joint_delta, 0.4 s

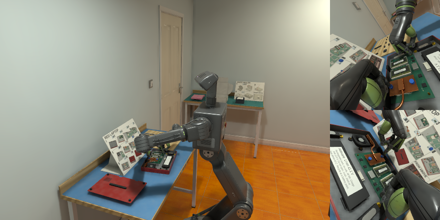R joints 0 16 -9 121 -150 81 162, 396 -150 27, 2 1 -100, 80 60 2, 0, tips 21 44 80, 18 45 123, 6 44 74, -10 40 66, -22 39 60. L joints 78 30 -111 92 95 -12 -14, 466 -21 52, 3 -28 -96, -38 89 -27, 0, tips 21 -44 80, 17 -47 124, 6 -44 74, -10 -41 66, -22 -38 60. Torso joints 450. Base. Camera -201 1395 877, 34 -90 -29, -94 -35 0

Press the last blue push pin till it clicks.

R491501496483494490492500t500501500i498510503r500500500 L482499511488512497474500t500499500i500499501m500500500r500500500l500500500 B500500500
